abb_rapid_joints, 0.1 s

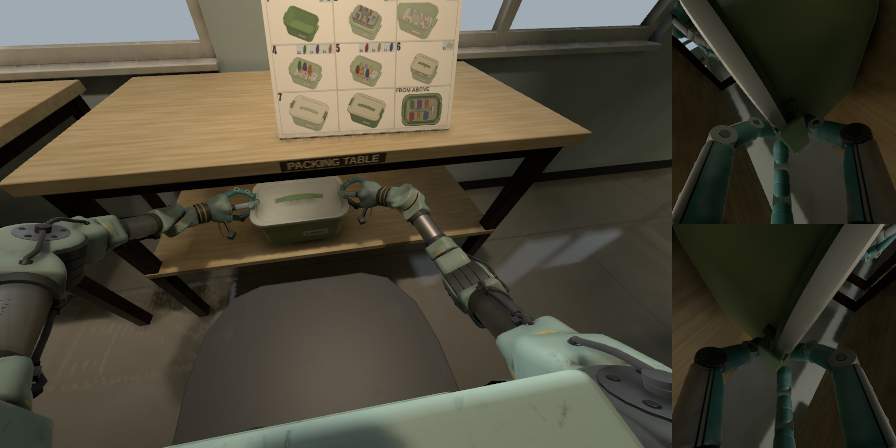R joints 38 21 -24 68 -112 49 113, 709 -130 545, 66 67 -33, 23 24 94, 28, tips 0 -30 147, 14 6 142, -17 10 143. L joints 78 34 -123 54 -133 -43 -117, 703 178 543, 54 -77 -34, -19 28 -94, 25, tips 0 29 146, 14 -8 142, -13 -12 142. Torso joints 48. Base. Head -9 49. Camera 103 -12 1079, 65 -10 -76, -15 -99 0
T_ROB_R: MoveAbsJ [37.9,20.8,-24.0,67.6,-112.1,48.9,113.3], vmax, fine, tool0;
T_ROB_R: g_MoveTo 28.0;
T_ROB_R: Set_thumb [0.0,-30.5,146.8];
T_ROB_R: Set_index [14.1,5.7,142.0];
T_ROB_R: Set_middle [-17.5,10.4,142.8];
T_ROB_L: MoveAbsJ [77.8,33.7,-122.8,53.6,-133.2,-43.2,-116.9], vmax, fine, tool0;
T_ROB_L: g_MoveTo 25.5;
T_ROB_L: Set_thumb [0.0,28.8,146.5];
T_ROB_L: Set_index [13.9,-8.0,142.0];
T_ROB_L: Set_middle [-12.8,-11.7,142.4];
Set_torso [48.1];
Set_base [0.0,0.0,0.0];
Set_head [-8.6,48.8];

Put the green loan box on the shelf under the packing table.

T_ROB_R: MoveAbsJ [38.0,20.5,-24.3,66.4,-111.8,49.1,112.6], vmax, fine, tool0;
T_ROB_R: g_MoveTo 12.7;
T_ROB_R: Set_thumb [1.0,-13.0,139.8];
T_ROB_R: Set_index [8.0,1.7,139.0];
T_ROB_R: Set_middle [-10.5,5.2,140.8];
T_ROB_L: MoveAbsJ [76.6,32.9,-122.7,51.9,-132.9,-43.8,-116.5], vmax, fine, tool0;
T_ROB_L: g_MoveTo 11.1;
T_ROB_L: Set_thumb [0.0,19.5,143.3];
T_ROB_L: Set_index [14.7,-8.7,142.6];
T_ROB_L: Set_middle [-14.8,-8.5,142.8];
